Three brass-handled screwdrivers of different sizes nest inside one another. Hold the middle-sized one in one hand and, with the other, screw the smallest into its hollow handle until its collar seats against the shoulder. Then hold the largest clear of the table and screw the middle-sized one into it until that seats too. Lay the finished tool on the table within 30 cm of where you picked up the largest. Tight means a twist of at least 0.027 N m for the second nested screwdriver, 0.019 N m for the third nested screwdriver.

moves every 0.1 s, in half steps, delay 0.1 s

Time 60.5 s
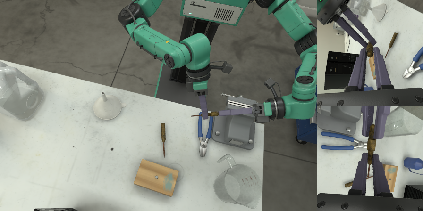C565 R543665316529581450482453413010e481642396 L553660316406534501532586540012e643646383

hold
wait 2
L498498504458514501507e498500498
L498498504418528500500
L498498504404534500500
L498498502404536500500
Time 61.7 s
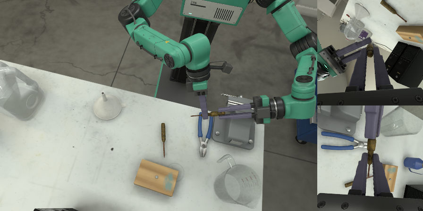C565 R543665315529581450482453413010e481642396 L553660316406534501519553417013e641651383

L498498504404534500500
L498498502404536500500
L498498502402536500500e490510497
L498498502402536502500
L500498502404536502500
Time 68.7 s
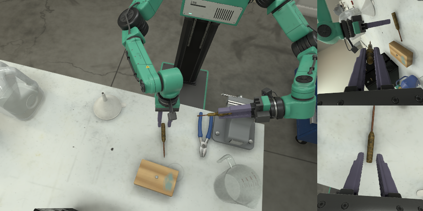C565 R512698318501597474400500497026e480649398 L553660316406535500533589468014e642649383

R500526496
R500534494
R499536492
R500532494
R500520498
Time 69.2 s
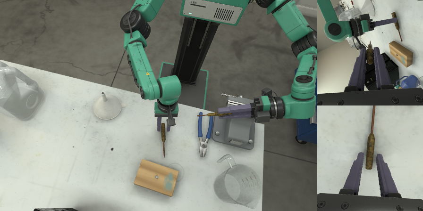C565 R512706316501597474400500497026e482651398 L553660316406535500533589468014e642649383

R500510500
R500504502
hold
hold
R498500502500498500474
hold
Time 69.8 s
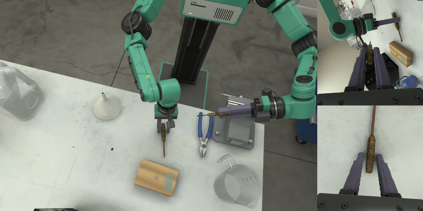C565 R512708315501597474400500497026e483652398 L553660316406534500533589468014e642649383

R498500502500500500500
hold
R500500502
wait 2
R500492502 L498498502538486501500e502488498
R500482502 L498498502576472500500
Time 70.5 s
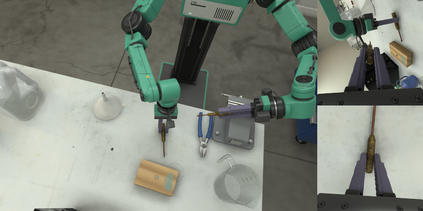C565 R512708315501597474400500497015e483652398 L553660316406534500533589468014e642649383

R502468502498506498500 L502498504590466499500
R502458504498514496500 L500498506590466499500
R504448506497526492500 L500496504590466499500
R508444503495536488500e500492498 L500496502590466501500
R510450503493550483500 L500498502590466501500
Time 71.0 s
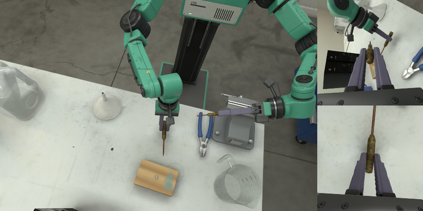C565 R512700316501596473400503507015e481650398 L553660316406535500530581549014e643645383

R512456503492562479500 L500498502590468499500
R514458503492568477500 L498498504592468499500e498482496
R514460503492570475500 L498498504592466499500
R514460503492570471500 L500498504590466499500
R516460503492570469500 L500498504590466499500
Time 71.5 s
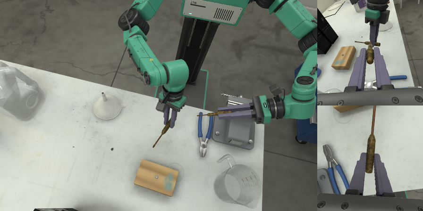C565 R516688316502594465422524558015e480649398 L553660316406535501505512599014e644641382

R514460503492572469500 L500498502590466501500
R514462503492570469500 L500498502590466499500e496482494
R518462503493564468500 L500498504590466499500
R518464503493558468500 L500496504584468499500e500480498
R522468504494548474500 L500498502552480500500
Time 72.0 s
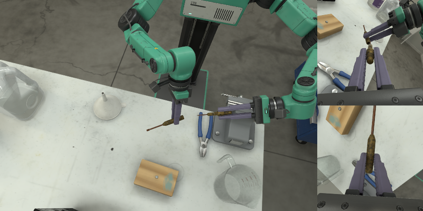C565 R520678316504590456482544588015e480650398 L553660316406535501476434572014e644637382

R524474504496536480500 L500498502518492499500
R522478502499524486500
R520484502499514492500 L500498504500500500500
R514490503
R508494503
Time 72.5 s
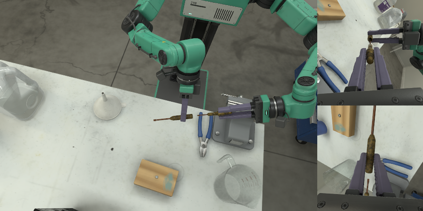C565 R526671316504588452517546587015e483650396 L553660316406535500470420551014e645635382

R504496504
hold
R500498502
hold
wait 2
R502496506
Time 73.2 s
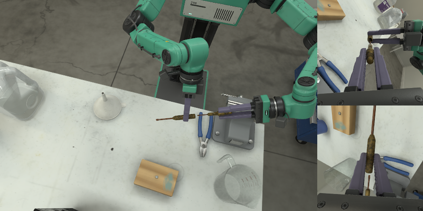C565 R528671316504588452518547587015e484649396 L553660316406535500470420551014e645635382

R508496505
R520492504
R528488504
R532486503
R530486502
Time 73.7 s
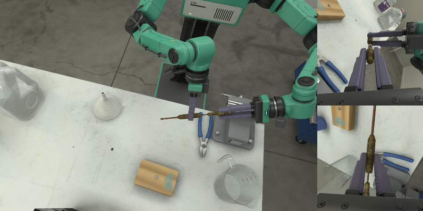C565 R533669316504588452518546587015e487648395 L553660316406535500470420551014e645635382

R522488502
R512492503
R506494504
R506494504
R506496504
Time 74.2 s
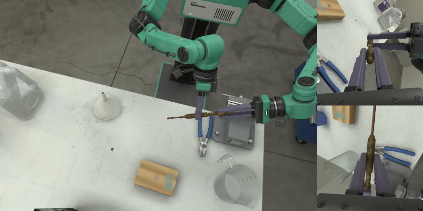C565 R537667316504588452518547587015e490646393 L553660316406535500470420551014e645635382

R506496504
R506496504
R506494504
hold
hold
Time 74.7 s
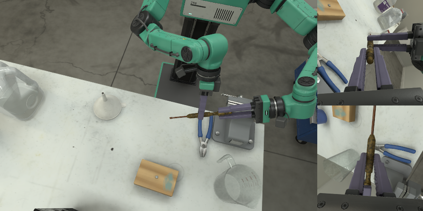C565 R540666316504588452518547587015e492646392 L553660316406535500470420551014e645635382

hold
R506496502
R514492503
R520490504
R522490502
R516490503
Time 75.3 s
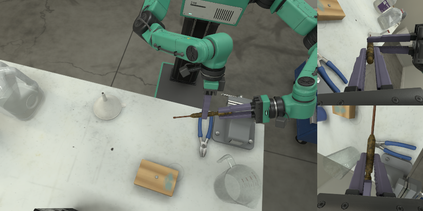C565 R543665316504588452518546587015e494645391 L553660316406535500470420551014e645635382

R508494503 L498498502492504501500
L496498502456516499500
R500496504 L494498504418530500500
L496498504402538502500e492514495
L496498504398540502500
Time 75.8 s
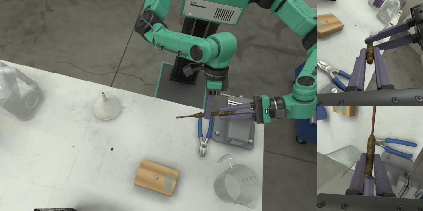C565 R544665316504588452518547587015e496644391 L553660316406535500481447583014e645637382

L496498504396540500500
L496498504396538500500
L496500504396540500500
L496500504396540500500e492514497
L496500502396540502500
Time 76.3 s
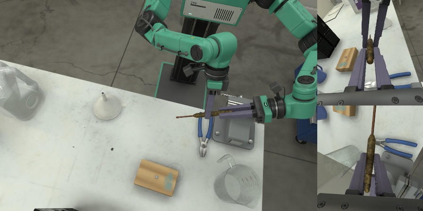C565 R545665316504588452518547587015e496644391 L553660317406535501516539591014e644642382

L496500502396540500500
L496500502396538500500
L496500504396538500500e494512498
Re504508502 L496500504396540500500
L496498502396540500500
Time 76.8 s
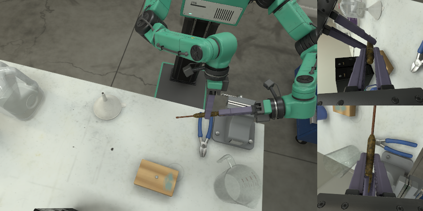C565 R545665316504588452518547587015e496644391 L553660317406535501535593510014e643645383

L496500502396538500500
L496500502394538500500
L496498502394540500500e490514497
L496498502396540500500
L496498502396538500500
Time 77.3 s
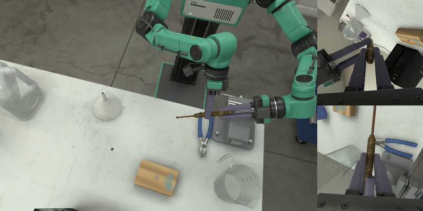C565 R545665316504588452518547587015e496645391 L553660317407536501521556419014e642650383

L496498502396538502500
L496498502396540502500e490510499
L496498502396538500500
L496498502396538500500
R500498504 L496498502396540502500
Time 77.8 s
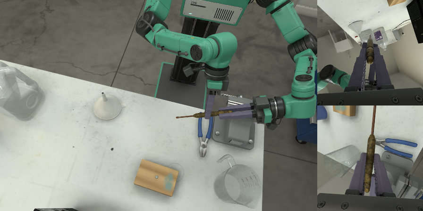C565 R545665316504588452518547587015e496645391 L553660316407536500486464408014e640653383

L494498502396540502500
L496498502394538502500e490510499
L496498504394538502500
L496498504402536502500
L496498504430526500500
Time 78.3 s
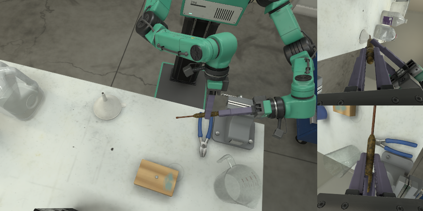C565 R545665316504588452518547587015e496644391 L553660316406535500465407486014e638657383

L496498502460516501510
L496498502482508501508
L496498504494502500500
L496498504
hold
